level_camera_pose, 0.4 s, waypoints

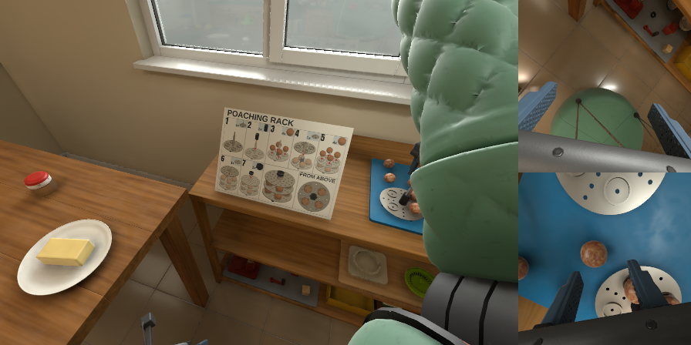R 556 561 584, 5 100 2, 41 0 -91, 54. L -199 747 132, 12 93 35, 97 -18 14, 110. Base. Camera 1439, 0 68 74, 100 0 0
R639640396505600502541500409054 L450687283512593535597482514110 B500500500

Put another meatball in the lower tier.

R641641400515599507541500409054
